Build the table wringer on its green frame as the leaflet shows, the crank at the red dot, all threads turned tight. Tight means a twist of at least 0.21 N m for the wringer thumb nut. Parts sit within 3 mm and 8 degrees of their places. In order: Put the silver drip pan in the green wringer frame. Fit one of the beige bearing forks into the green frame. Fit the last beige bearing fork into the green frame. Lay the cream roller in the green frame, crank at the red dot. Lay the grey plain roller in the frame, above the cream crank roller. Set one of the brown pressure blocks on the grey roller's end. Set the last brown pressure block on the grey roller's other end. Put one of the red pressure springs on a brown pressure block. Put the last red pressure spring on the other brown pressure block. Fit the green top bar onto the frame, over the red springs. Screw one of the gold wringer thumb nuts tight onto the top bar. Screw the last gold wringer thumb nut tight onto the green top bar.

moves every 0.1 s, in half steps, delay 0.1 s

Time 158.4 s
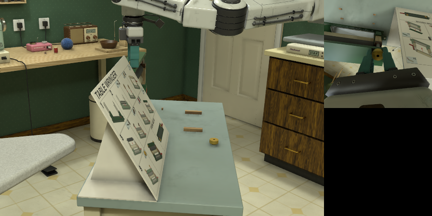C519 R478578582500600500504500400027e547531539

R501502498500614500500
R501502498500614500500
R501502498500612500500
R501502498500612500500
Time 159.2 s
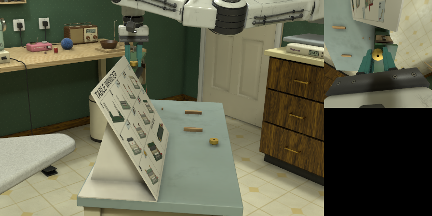C519 R478578583500600500400500505027e547530539

R499502497501612503500
R499502497500612500500
R499502497500612500500
R499502497499614502500
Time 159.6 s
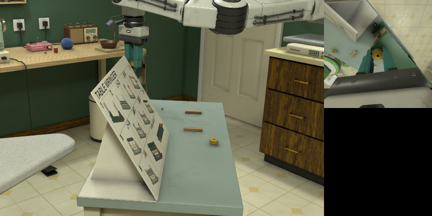C519 R478578583500600501429500570027e547530538

R499502497499612502500
R499502497499600502500
R498502499500582500510
R498502499500550500500
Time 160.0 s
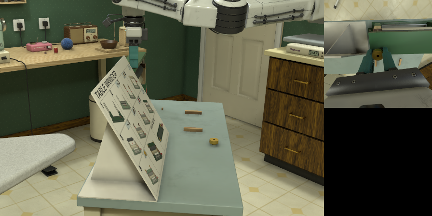C519 R478578582500600500500500600027e547530538

hold
hold
hold
hold
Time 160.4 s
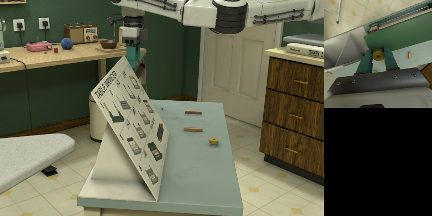C519 R478579582500600500522500598037e547530538

hold
hold
R502498501500466500500
R500498500500432500500
R500498500500408500500
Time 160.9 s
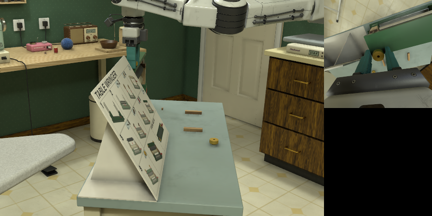C519 R478579582500600500513500599037e547530538

R500500500500396500500
R502500501500392500500e499504502
R500500500500390500500
R501498498500390500500
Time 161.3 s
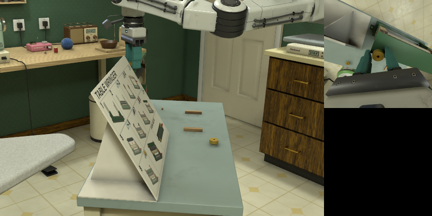C519 R478579582500600500443500582037e547532539

R500500500501390498500
R500498500500390500500e498504503
R500500500498388499500
R501500498500388500500
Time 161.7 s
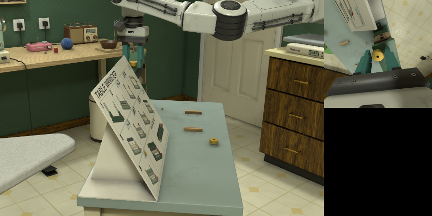C519 R478579582500600500400500505037e547534539

R500500500500390500500
R500498500500390500500e501506503
R500498500501390498500
R500500500501390498500
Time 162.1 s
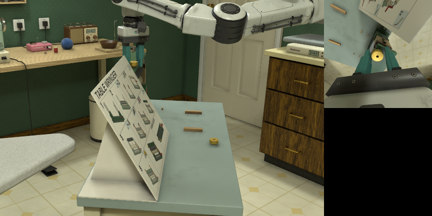C519 R478579582500600500421500438037e547536540

R502500501500390500500
R502500501500390500500e502510501
R501500498500390500500
R501500498500390500500e500494496
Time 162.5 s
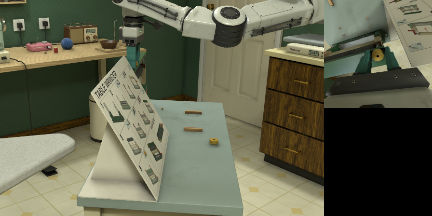C519 R478579582500600500491500400037e547539541

R502498501501390498500
R500498500501388498500
R500500500500388500500e497496501
R500500500500390500500
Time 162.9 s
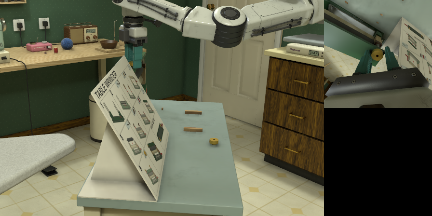C519 R478579582500600501567500426037e547539541

R501498498500390500500e501500498
R502500501501390498500e499502502
R502498501500392500500e499492497
R500500500500402500500
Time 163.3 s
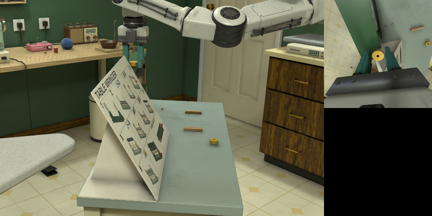C519 R478579582500600500600500508037e547538541

R500500500500418500500
R502500501500450500500
R500498500500482500500
hold
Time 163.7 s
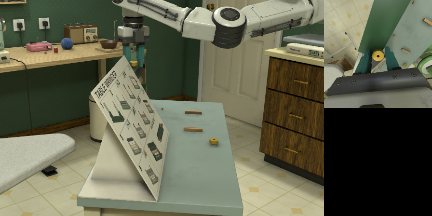C519 R478579582500600500585500553037e547539541

R500500500500500500463
hold
hold
hold
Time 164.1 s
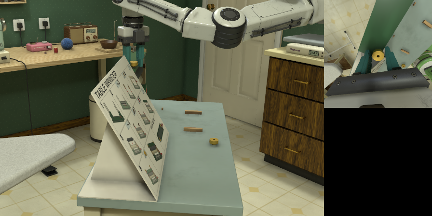C519 R478579582500600500584500554035e547539541

hold
hold
R500498500500506500500
R500498500500534500500e500492496
